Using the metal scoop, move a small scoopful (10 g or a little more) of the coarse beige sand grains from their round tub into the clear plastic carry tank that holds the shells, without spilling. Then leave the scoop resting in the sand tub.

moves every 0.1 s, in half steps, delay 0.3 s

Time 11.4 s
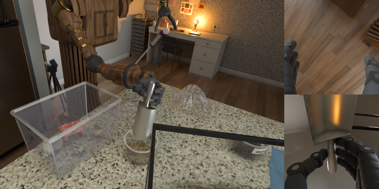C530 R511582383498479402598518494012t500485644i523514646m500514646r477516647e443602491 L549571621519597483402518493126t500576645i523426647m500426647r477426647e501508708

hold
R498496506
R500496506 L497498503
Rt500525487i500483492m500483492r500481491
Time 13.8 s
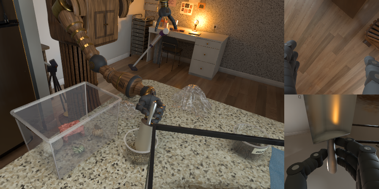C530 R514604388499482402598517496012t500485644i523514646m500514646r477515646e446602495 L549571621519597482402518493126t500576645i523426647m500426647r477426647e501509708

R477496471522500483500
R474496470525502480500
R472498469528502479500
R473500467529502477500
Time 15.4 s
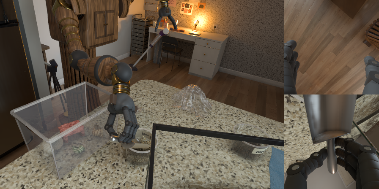C530 R489610360509565425585456472012t500484644i523514646m500514646r477515646e430589469 L549571620519597482402518493126t500576645i523426647m500426647r477426647e502509708

R472484489534510471500
R472474495525510476500
R483480499515506485500
R492492499
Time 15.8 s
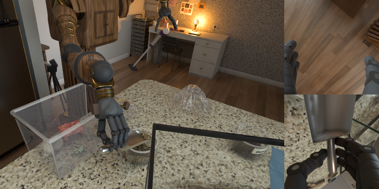C530 R484612356525580445572447455012t500484644i523513646m500514646r477515646e424579460 L549571620518597483402518493126t500576645i523426647m500426647r477426647e502510708

R498498499
hold
L500500500
hold
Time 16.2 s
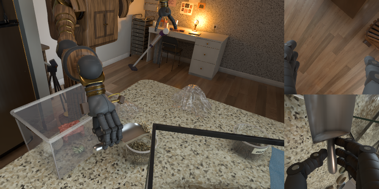C530 R481609355530582452565445447012t500484644i523513646m500514646r477515646e422574457 L549571620519597483402518493126t500576645i523426647m500426647r477426647e502510708

R498500499
R497502497
R498500499
hold
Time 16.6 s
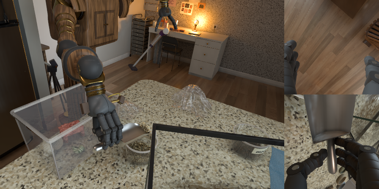C530 R481609355530582452565445447012t500484644i523513646m500514646r477515646e422574457 L549571620519597483402518493126t500576645i523426647m500426647r477426647e502509708

L500498500
hold
L502500496
L501500498
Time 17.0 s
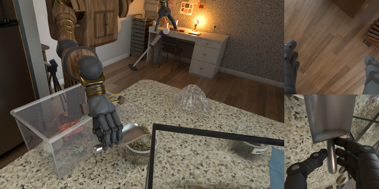C530 R481609355530582452565445447012t500484644i523513646m500514646r477515646e422574457 L549571621519597483402518493126t500576645i523426647m500426647r477426647e501509709

hold
R498496504
hold
R501498503
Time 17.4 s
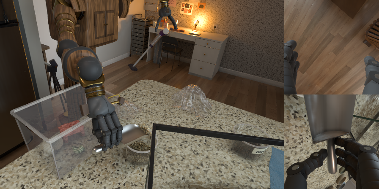C530 R481610354530582452565445447012t500484644i523513646m500514646r477515646e422573457 L549571620518597483402518493126t500576645i523426647m500426647r477426647e501507707

hold
hold
hold
R497496501 L497498503
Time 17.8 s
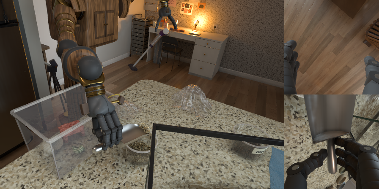C530 R481609355530582452565445447012t500484644i523513646m500514646r477515646e422574457 L549571620519597483402518493126t500576645i523426647m500426647r477426647e502508708

hold
R504498502
L501500503
hold
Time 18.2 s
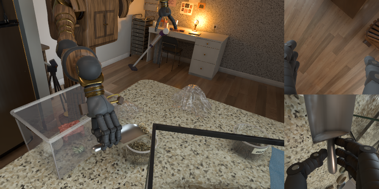C530 R480609355530582452565445447012t500484644i523513646m500514646r477515646e421574457 L549571620519597483402518493126t500576645i523426647m500426647r477426647e502509708

hold
hold
hold
L501500498
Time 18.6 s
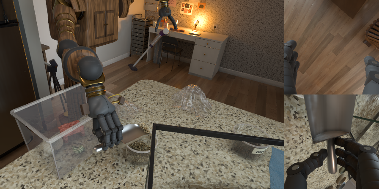C530 R481609355530582452565445447012t500484644i523513646m500514646r477515646e422574457 L549571621518597483402518493126t500576645i523426647m500426647r477426647e502510708

Rt500525489r500481491 L501500498
R498498499
hold
hold
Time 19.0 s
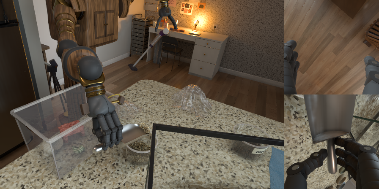C530 R481609355530582452565445447012t500484644i523513646m500514646r477515646e422574457 L550571620519597483402518493126t500576645i523426647m500426647r477426647e502509708

Rt500527487i500485493r500482492
L498498499
L502500496
hold
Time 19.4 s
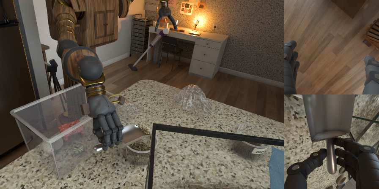C530 R481609355530582452565445447012t500483645i523512645m500513645r477514646e422574457 L549571621519597483402518493126t500576645i523426647m500426647r477426647e501509708

hold
hold
hold
hold
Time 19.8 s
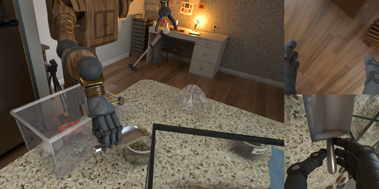C530 R481610354530582452565445447012t500483645i523512645m500513645r477514646e422574457 L549571620518597483402518493126t500576645i523426647m500426647r477426647e501507707

R501498503 L497498503
hold
hold
hold
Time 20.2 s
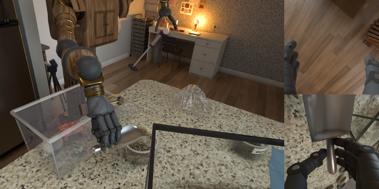C530 R480609355530582451565445447012t500483645i523512645m500513645r477514646e421574457 L549571620518597483402518494126t500576645i523426647m500426647r477426647e502507707

hold
hold
hold
hold
